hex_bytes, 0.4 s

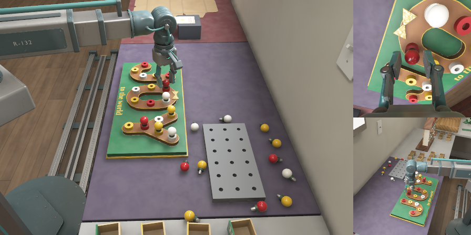R -40 622 851, 1 100 1, -85 1 -52, 39. Base. Camera 1457, 0 69 73, 100 0 0

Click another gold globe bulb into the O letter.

A106E26D38886EF8D6993800800800
